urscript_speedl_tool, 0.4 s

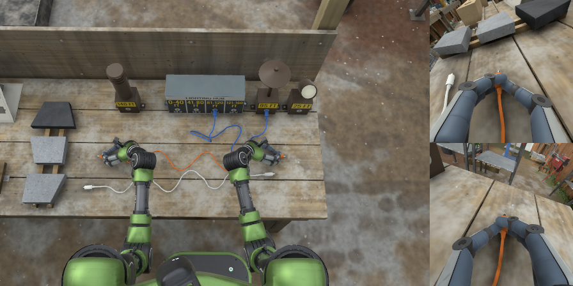R 268 1459 511, 87 50 3, 22 -33 -92, 0, tips 0 -8 144, 12 -1 142, -12 15 147. L -432 1459 506, -87 50 2, 21 33 92, 0, tips 0 8 143, 12 1 142, -12 -15 147. Base. Camera 1485, 1 93 36, 100 -1 0

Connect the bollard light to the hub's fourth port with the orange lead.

speedl(in_tool([0.037, -0.030, -0.118, 0.65, 0.26, -0.39]), a=5) # right
rq_move(255) # right
set_thumb([0.000, -0.030, 0.017]) # right
set_index([0.000, 0.022, 0.011]) # right
set_middle([0.000, 0.021, 0.011]) # right
speedl(in_tool([0.059, 0.022, -0.071, -0.65, 0.26, 0.41]), a=5) # left
rq_move(254) # left
set_thumb([0.000, 0.029, 0.017]) # left
set_index([0.000, -0.020, 0.012]) # left
set_middle([0.000, -0.019, 0.008]) # left
set_base([0.000, 0.000, 0.000])
